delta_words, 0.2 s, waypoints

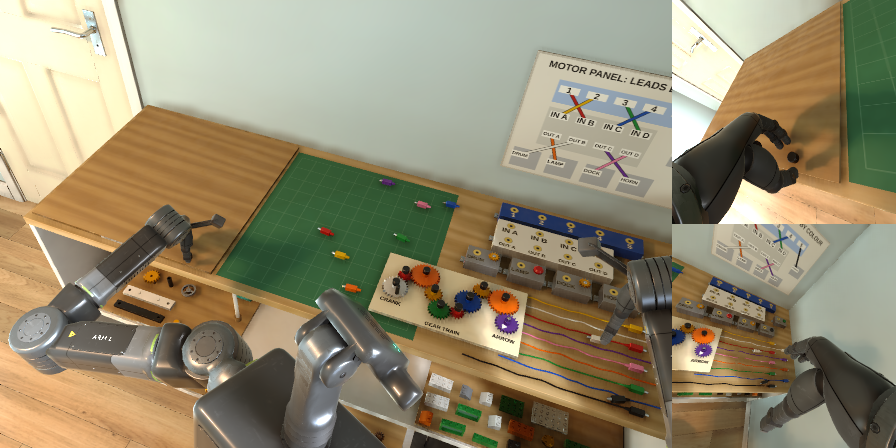R 503 733 514, 0 100 0, 71 0 71, 96, tips 15 -12 123, 21 106 124, 4 106 125, -13 107 122, -28 104 102. L -325 1020 880, 0 100 0, 26 0 -97, 36, tips 15 -21 124, 24 -72 125, 7 -72 125, -9 -40 66, -21 -39 59. Base. Camera 1058, 3 72 69, 100 -4 0

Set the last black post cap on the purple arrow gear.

R right 0 L right 2 up 1 open 1t500500500i500500500m500500500r500500500l500500499 B500500500
